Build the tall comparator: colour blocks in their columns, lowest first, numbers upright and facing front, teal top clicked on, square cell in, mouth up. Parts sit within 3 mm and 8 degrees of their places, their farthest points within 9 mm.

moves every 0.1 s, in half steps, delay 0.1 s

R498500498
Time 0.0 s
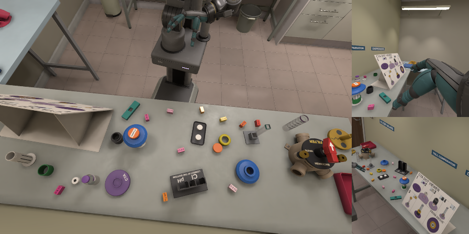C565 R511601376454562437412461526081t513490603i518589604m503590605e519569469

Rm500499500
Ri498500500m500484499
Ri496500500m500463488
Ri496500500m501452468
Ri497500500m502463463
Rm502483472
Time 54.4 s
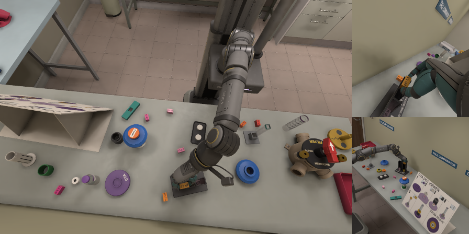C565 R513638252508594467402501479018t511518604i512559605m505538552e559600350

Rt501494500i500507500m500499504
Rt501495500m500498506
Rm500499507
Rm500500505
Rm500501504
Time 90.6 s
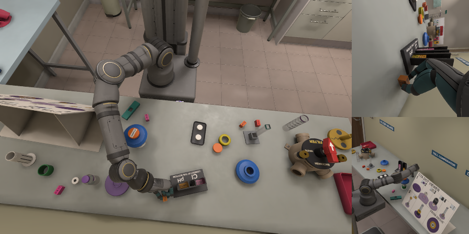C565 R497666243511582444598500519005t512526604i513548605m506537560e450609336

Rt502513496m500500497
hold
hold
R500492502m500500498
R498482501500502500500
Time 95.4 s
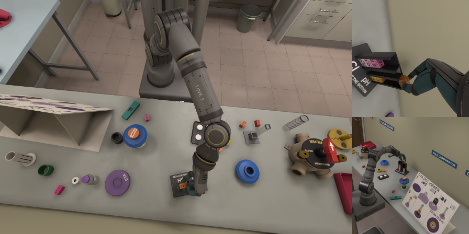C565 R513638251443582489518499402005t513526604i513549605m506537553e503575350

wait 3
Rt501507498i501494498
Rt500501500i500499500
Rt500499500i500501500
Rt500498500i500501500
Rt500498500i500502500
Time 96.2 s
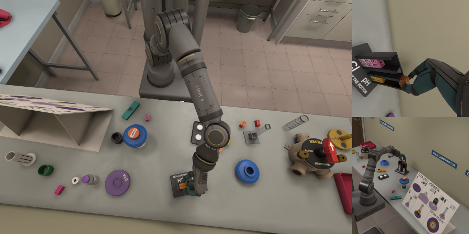C565 R513638251443582489518499402007t513524605i513550606m506537553e503575350

Rt500497500i499503500
Rt500494500i499508500m500500502
Rt500496500m500499506
Rt500499500
Rm500500503
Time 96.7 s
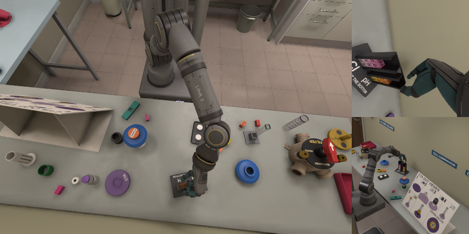C565 R513638251443582489518499402016t512519604i512558606m506536558e503575350

Rm500500502
hold
Rm499499503
Rm499500502
hold
Rm500501501
Rm500501501
hold
Rt500498500i500501500
R500492500t500493500i500507500
R503484505t500492500i500508500
R520474528500504500500
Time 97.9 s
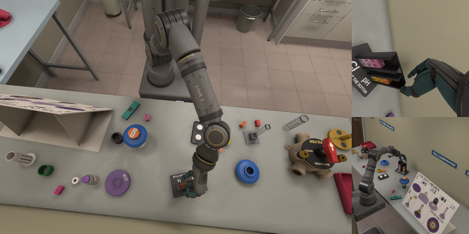C565 R513638251443582489518499402018t512518605i512561606m505537562e503575350

R540468553499508496500
R562470583498520491500
R576476601499532487500
R583486612500540485500
R587496614498544483500
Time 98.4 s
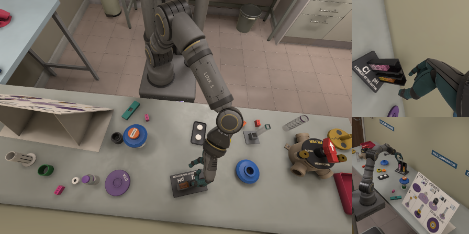C565 R522633262446584493510498401027t512512604i512567606m505537562e504572356

R589506615498546483500
R591514613496546483500
R594524610496546483500
R595532606496546483500
R599540601496546483500
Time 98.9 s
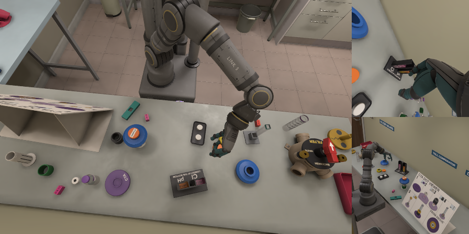C565 R540634285456590506479496402027t512512605i512567606m505537562e510571361

R602544596496544483500
R606550588494544484500
R609552583494544484500
R611552577494546484500
R610552571492546484500
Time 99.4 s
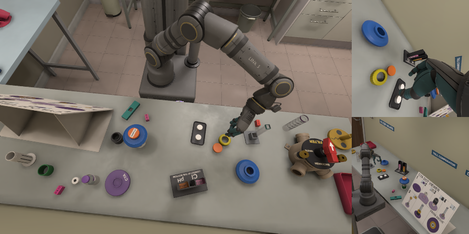C565 R562643304470594514450497413027t512512605i512567606m505537562e521578360

R602548563492546484500
R590544553492542484500
R567534537495530488500
R544526523498518493500
hold
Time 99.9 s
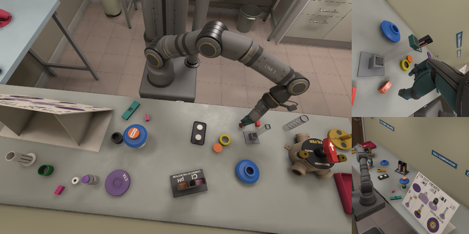C565 R583654317485598516426499433027t512512605i512567606m505537562e537593359

R507508504
hold
hold
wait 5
R497498497
hold
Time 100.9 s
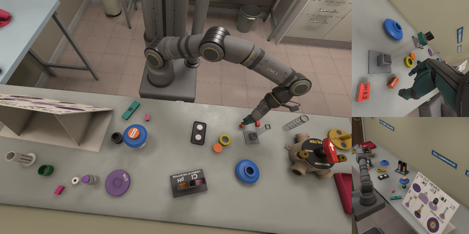C565 R585655318486598516424500435027t512512605i512567606m505537562e538595359

hold
R499506498
R501518496
R501532494498498500500
R501544494
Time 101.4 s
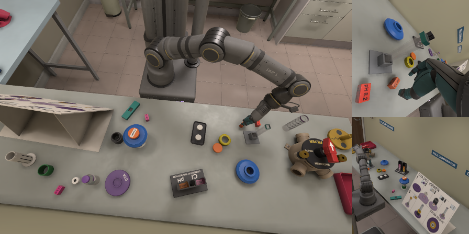C565 R585657317486598516424500434027t512512605i512567606m505537562e539596359

R501546496499498498500
R501542496500498498500
R499530498
R499520498
R498512500
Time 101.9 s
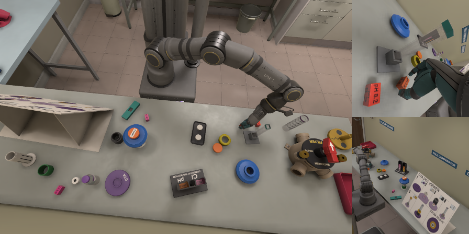C565 R586665316486598515425500434027t512512605i512567606m505537562e540598358

hold
hold
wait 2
Rt500506500i500494500
hold
Ri500493500
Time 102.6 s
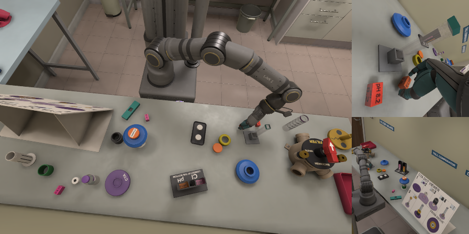C565 R586666316486598515425500434026t512513605i512566606m505537562e540598358

Rt500505500i500492500
Rt500504500i500492500
Rt500504500i500492500
Ri501495498
Rt501508498i502491497m500500499
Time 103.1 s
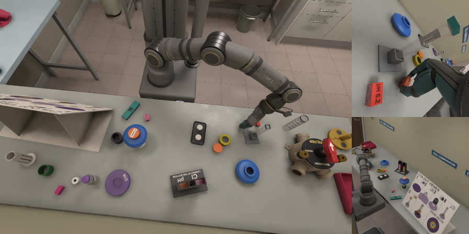C565 R586666316486598515425500434016t512518605i512557606m505537562e540598358

Rt501514496i502487495m500500497
Rt502515496i502487496
Rt501515496i501486496m500500497
Ri502486496m500500497
hold
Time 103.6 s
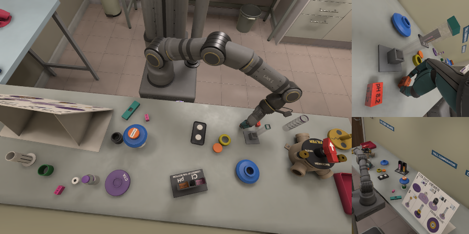C565 R586666316486598515425500434015t513519604i513556605m505537559e540598358

Rt501514497m500500497
hold
hold
R498490500m500500498
R496480499500498500500
R487466495500492500500e482474498
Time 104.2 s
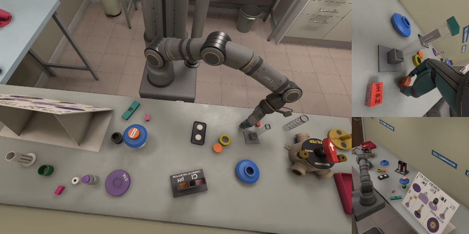C565 R586665316486598515425500434015t513519604i513556605m505537555e540598358

R474454487500482500500m500501498
R466448481500470500500
R460444478500460500500
R455444472500452500500
R451440467500450500500
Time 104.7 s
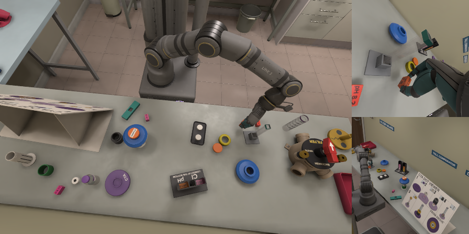C565 R581656313484598513437500422015t513519604i513556605m505538553e534589358

R446438462500448500500
R443436457500448500500
R440434450500448500500
R438432443500450502500
R437432439500450502500
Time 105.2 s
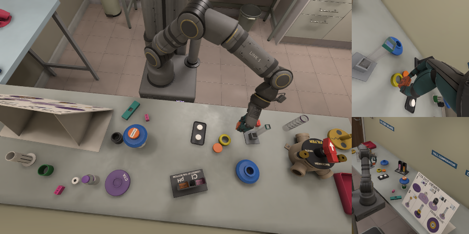C565 R570644305481598506469500405015t513519604i513556605m505538552e519575362

R436432435500450502500
R434432432500448500500
R434434428500448500500
R434436426500448500500
R434440424500448500500
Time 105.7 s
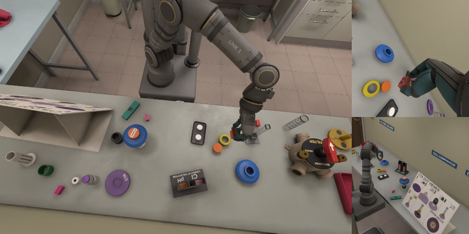C565 R558631292479598499503500400015t513519604i513556605m505538552e506568367

R435444422498448500500
R437448422498448500500
R436454424498448500500
R438458425500448500500
R438466427500448500500
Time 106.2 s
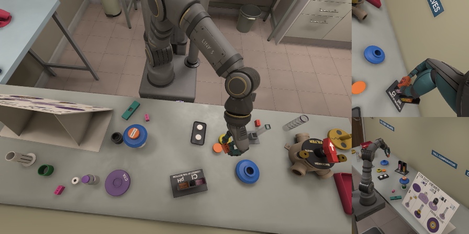C565 R545621277481598492538500407015t513519604i513556605m505538552e498566368

R439472429500448502500
R440478434498448501500
R444484436498448500500
R445492441498448500500
R448498446498448500500
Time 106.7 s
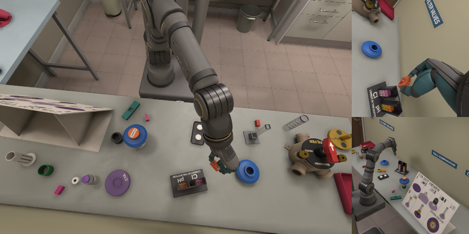C565 R534616263484598486568500426015t513519604i513556605m505538552e494568361

R448506454498448500500
R449510458500448500500
R451516465500446500500
R454522470500446500500
R456528477498448500500
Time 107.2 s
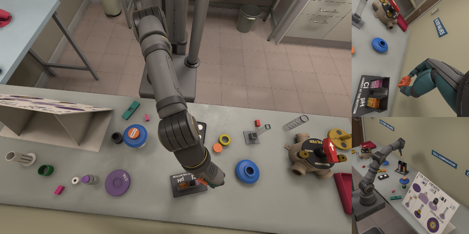C565 R525618254490598481589500455015t513519604i513556605m505538552e488573349

R459532484498448500500
R462536488500448500500
R463538493500448500500
R466540496500448500500
R471540501500450500500
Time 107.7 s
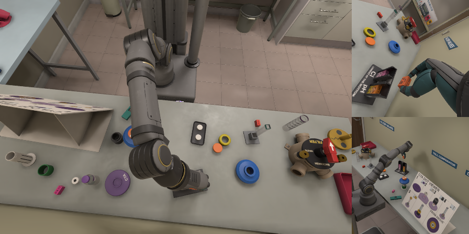C565 R517625251498598478600500493015t513519604i513556605m505538552e481584337

R476540504500452500500
R482536506500456500500
R487530503500468500500
R491524502
R496516501
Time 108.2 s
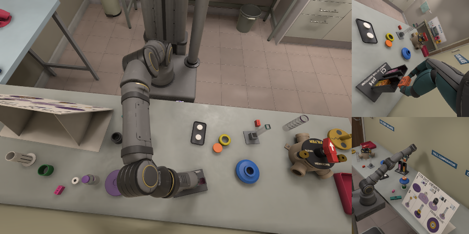C565 R514632251504598479598500519015t513519604i513556605m505538552e480592331

R498506501500498500500
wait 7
R500500502
hold
hold
hold
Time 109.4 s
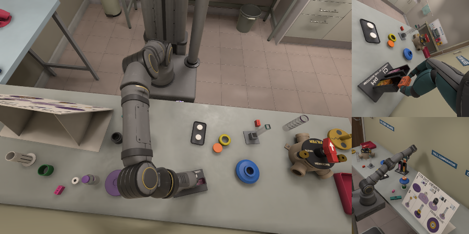C565 R513633252504598479598500521015t513519604i513556605m505538552e479593331

R500510502498500500500
R499518504497500497500
R499522504
R499520504
R500516502
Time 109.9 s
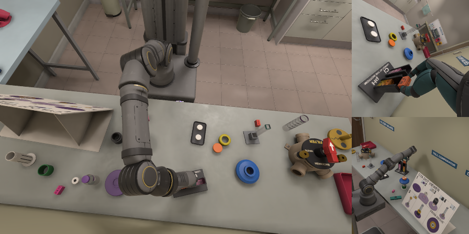C565 R513636252505597477598499521015t513519604i513556605m505538552e478591332

R500514502
hold
hold
R500500500
hold
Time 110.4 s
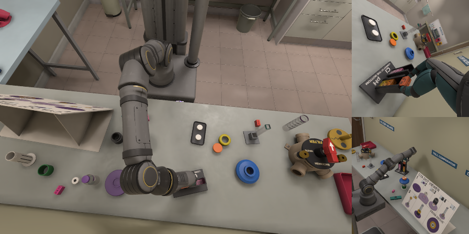C565 R513638252506597477598499521015t513519604i513556605m505538552e478591332

hold
hold
Rt501507499i501493499
Rt500501500i500500501
Rt500499500i500501500
Rt500498500i500501500
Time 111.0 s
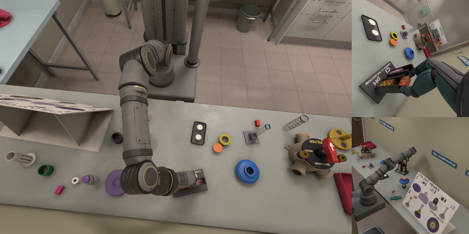C565 R514638252506597477598499521017t513518605i513557606m505538552e478591332

Rt500498500i500502499
Rt500497500i500503500
Rt500494500i500508500m500499504
Rt500496500i500507500m500498506
Rt500498500m500499507
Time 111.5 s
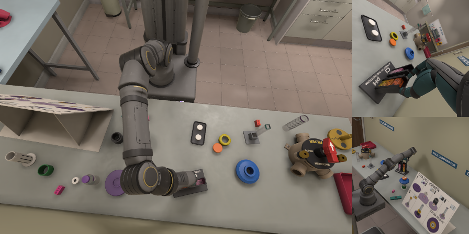C565 R514638252506597477598499521022t513515605i512561606m505538553e478591332

Rm500500505
Rm500500504
Rm500500503
hold
hold
R498492501t500505500i500495500
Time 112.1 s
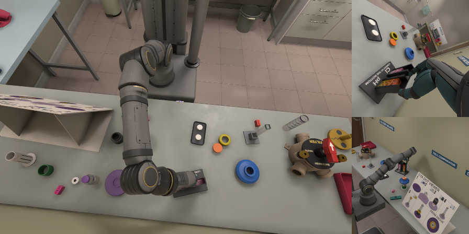C565 R514638252506597477598499521026t513513605i512566606m505536562e478591332

R496482507
R489470534t500502500i500498500
R483464568t501506499i501494499m500500499
R472466604t500502500i500499500m500501500
R464474627502498500500t500504499i500495499
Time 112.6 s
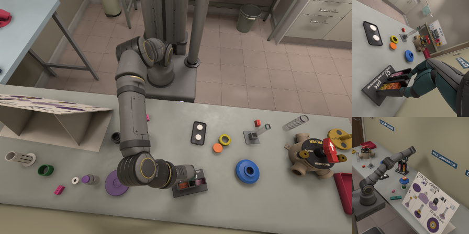C565 R512634258506597477598499521018t513518604i513560605m505536562e476586336

R457484640t500499500i500501500m500500501
R452492645t500499500i500501500
R447502646504498501500
R442508642504496501500
R437516639
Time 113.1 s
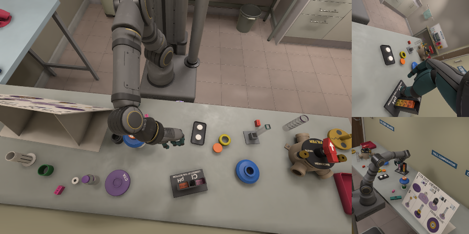C565 R503631285505597477598499521018t513518604i513560605m505537563e476569361

R432522633504496501500
R425530628
R419540620504496501500
R413552610502494500500
R409564599504494501500
